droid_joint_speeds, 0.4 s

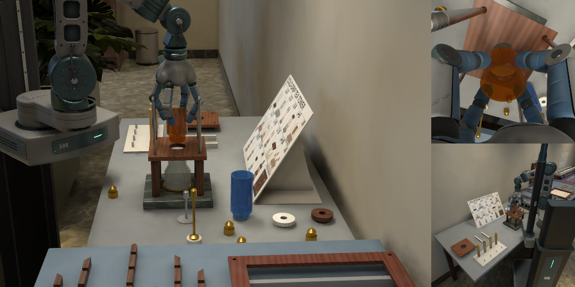R joints 2 -63 -5 130 0 54 37, 353 232 959, 0 0 -100, 91 43 0, 51, tips 0 -35 157, 35 0 157, 0 35 157, -35 0 157. Torso joints 582. Base. Camera 1495 -813 1459, -65 68 -35, 72 69 0

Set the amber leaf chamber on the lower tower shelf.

[0.00, 0.00, 0.03, 0.03, 0.00, -0.06, 0.01, 0.77, 0.000, 0.000, 0.000, 0.000, 0.000, 0.000, 0.000, 0.000, 0.000, 0.000, 0.000, 0.000, 0.000, 0.000, 0.000, 0.000]
